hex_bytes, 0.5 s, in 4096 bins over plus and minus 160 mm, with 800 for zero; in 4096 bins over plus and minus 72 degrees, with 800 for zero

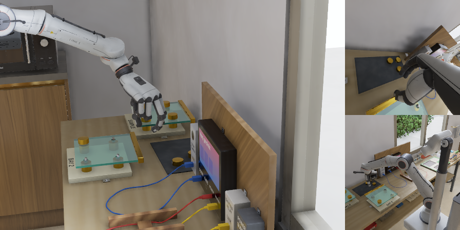R -112 700 1862, -2 100 -1, 82 1 -57, 56, tips 21 28 176, 34 105 178, 9 105 178, -14 57 94, -30 55 85. Base. Camera 829, -1 34 94, 100 3 0

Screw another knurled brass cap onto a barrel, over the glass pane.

998AD585C7F97FF5DA964800800800800800800800800800800800800800800800800800800
